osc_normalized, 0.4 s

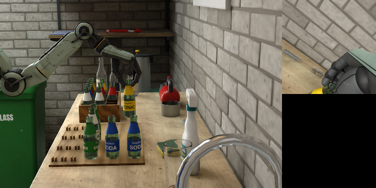R 318 -627 1135, 3 -16 -99, 27 -95 16, 16, tips 20 39 149, 31 72 150, 8 75 150, -14 51 68. Base. Camera -1303 -1178 1466, 93 29 -22, 29 -96 -1

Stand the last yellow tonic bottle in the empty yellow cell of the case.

[0.482, 0.240, 0.252, 0.027, 0.021, 0.118, 0.98, 0.000, 0.000, 0.000, 0.000, 0.000, 0.000, 0.000, 0.000, 0.000, 0.000, 0.000, 0.000, 0.000, 0.000, 0.000]
